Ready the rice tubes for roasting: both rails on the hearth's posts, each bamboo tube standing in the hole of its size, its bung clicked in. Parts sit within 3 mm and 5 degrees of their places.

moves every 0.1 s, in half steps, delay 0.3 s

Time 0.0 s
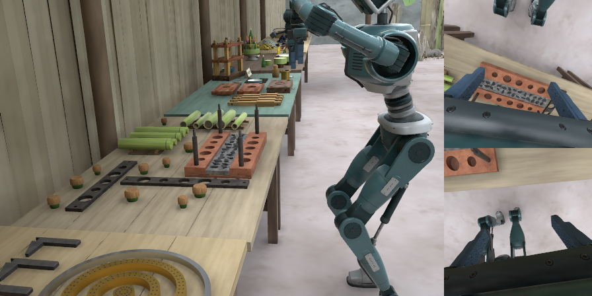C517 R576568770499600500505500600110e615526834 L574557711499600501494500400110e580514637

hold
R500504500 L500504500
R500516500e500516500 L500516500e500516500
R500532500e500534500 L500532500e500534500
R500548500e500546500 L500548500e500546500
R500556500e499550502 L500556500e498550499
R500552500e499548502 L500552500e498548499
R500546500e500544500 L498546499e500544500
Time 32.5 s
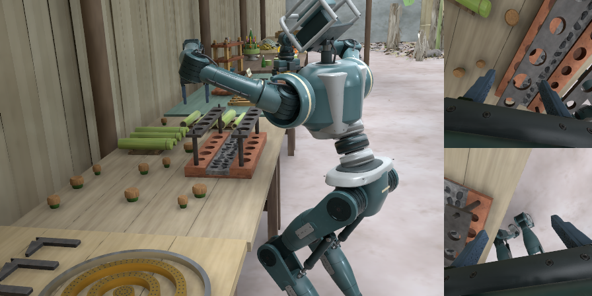C517 R569591763499600500591501540110e641554775 L469590699500600506600500510077e476545622

R512494535500538500500 L432466470505464503500
R513494533501540498500e513496495 L430468471505464503500
R513496533501540498500 L428470470505464503500
R512496532500538500500 L423472471505464503500
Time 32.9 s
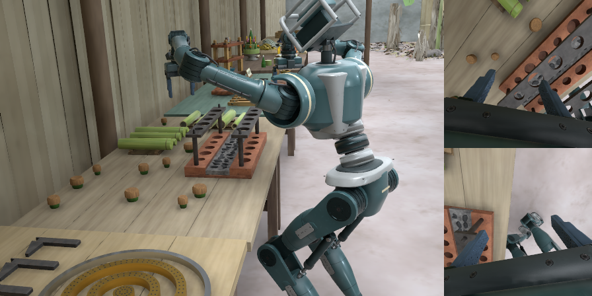C517 R572590770499600500599501513110e644556775 L455581693497600509594500535077e477544617

R511498534500538500500 L419472471505464504500e506488505
R510498531500540500500 L419474471505466504500
R510498531502540501500 L421476472505468504500
R510498531502540501500 L431482477503474504500
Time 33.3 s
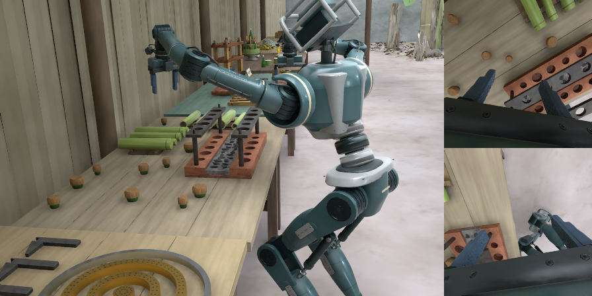C517 R574589777499600500599501485110e647556774 L440575686493599512581499558077e477543616

R512500532500538500500 L449486482501482503500
R512502532500538500500 L473492492
R510502531500538500500
R508500530500540500500
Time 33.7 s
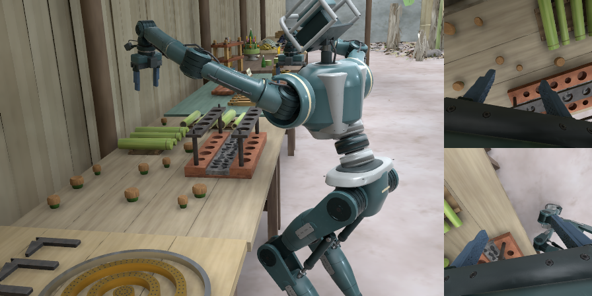C517 R576589783499600501592501460110e648556774 L426571681488598513568499573077e478542619

R510502531500540500500 L500500500500498500500
R510502531500538500500e504494497 L500500500
R510502531500538500500
R508502530500540500500
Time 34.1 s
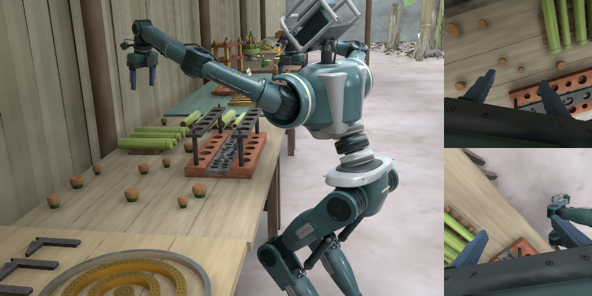C517 R578589790499600500575501433110e649557774 L422570680487598512566499575077e478541622

R507504528500538500500
R505502518500524500500
hold
hold
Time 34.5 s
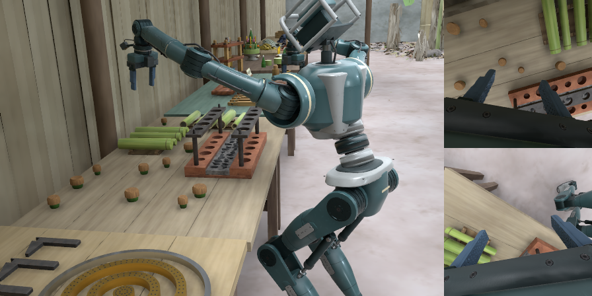C517 R580590796499600500553501415110e649557773 L422570680487598512565499576077e478541622

hold
R503504512500514500500
R506506525500530500500
R508506530500540500500
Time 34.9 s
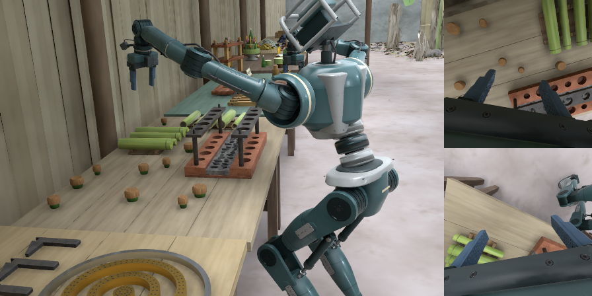C517 R580590798499600500547501411110e649557774 L422570680487598512565499576077e478541622

R508506530500540500500
R508508530501540498500
R510508531501540498500
R508508530500538500500
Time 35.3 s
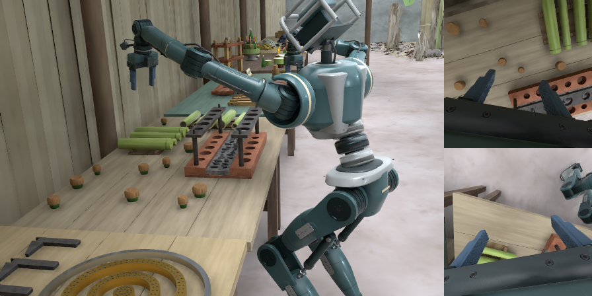C517 R582591803499600500527501404110e649557774 L422570680487598512565499576077e478541622

R508508530502538501500
R508510530502540501500
R508510530500540500500
R508510530500538500500e493494501
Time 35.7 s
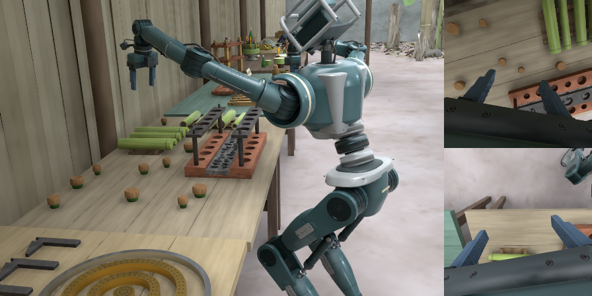C517 R583592809499600500499500400110e648558774 L422570680487598512565499576077e478541622

R508510530500538500500
R508510530500540500500
R510512531500540500500
R510512531500538500500
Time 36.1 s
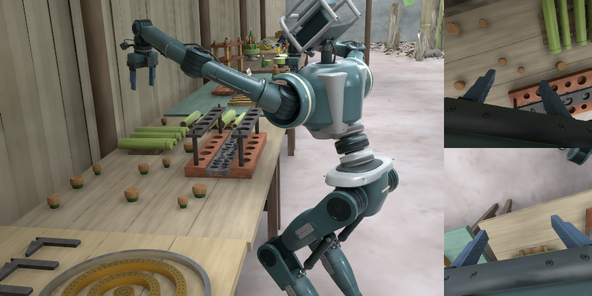C517 R585594815499600501474500403110e646558775 L422570680487598512565499576077e478541622

R510512531500538500500
R509512533500540500500
R509512533500540500500
R509512533500538500500
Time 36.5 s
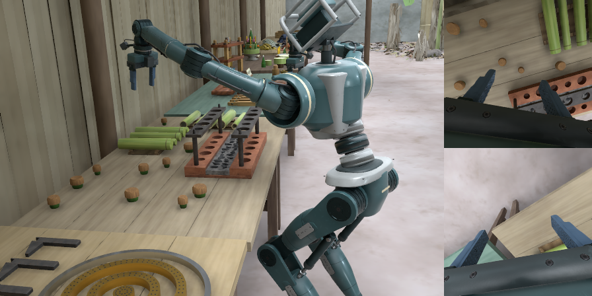C517 R587597822499600500445500417110e645558775 L422570680487598512565499576077e478541622

R509514533501538498500
R510514536503540499500
R512514536502540501500
R512514536500538500500
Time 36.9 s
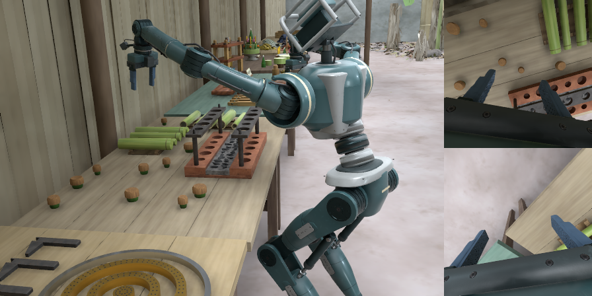C517 R588599829499600500424499435110e642558776 L422570680487598512565499576077e478541622

R512514536500538500500
R513514539500538500500
R514512540500538500500
R513512537500536500500
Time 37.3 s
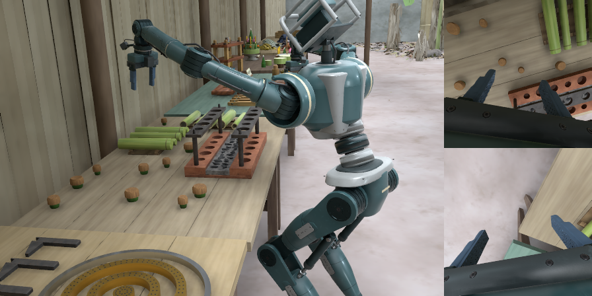C517 R591602836499600500409499460110e637559777 L422570680487598512565499576077e478541622

R511512534500530500500
R508508526502522501500
R505506518503514499500
R503502508501508498500
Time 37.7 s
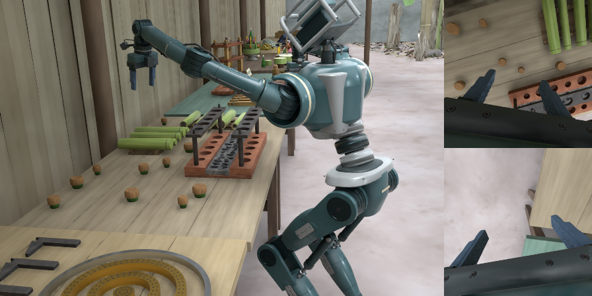C517 R593605844499600500401499485110e630560778 L422570680487598512565499576077e478541622

hold
R500500500500500500500
hold
hold
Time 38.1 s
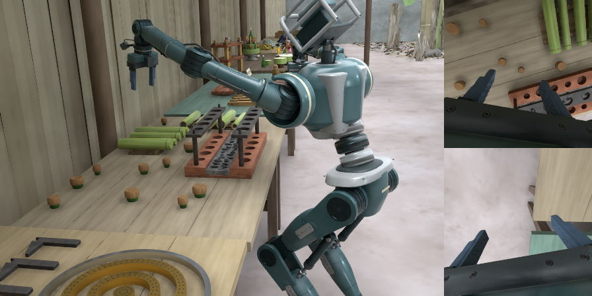C517 R594606847499600500400499495110e625561779 L422570680487598512565499576077e478541622

B500498504
B499495511
B499491520
B498487528
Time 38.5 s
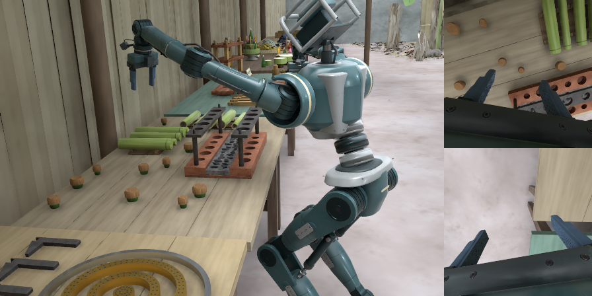C517 R594606847499600501400499495110e625561779 L422570680487598512565499576077e478541622

B498483536
B498479543
B498476550
B498473557
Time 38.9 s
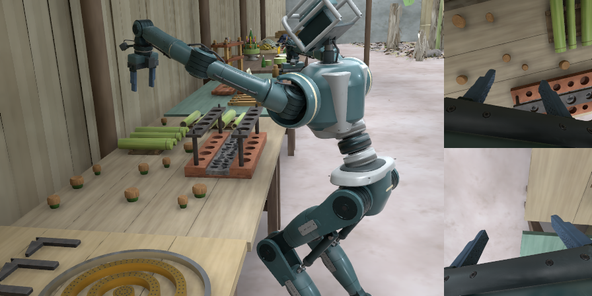C517 R585606850499600500401499488110e621561782 L424570671487598511560499580077e482541618

B497471563
B497468569
B497466574
B498463578
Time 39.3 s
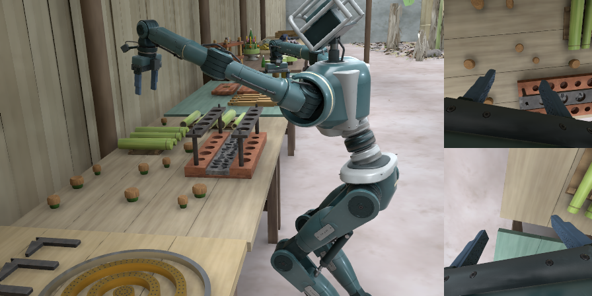C517 R563606853499600500404499473110e609561791 L430570653485598509547499588077e495541609

B498462581
B498460584
B497460586
B497459587
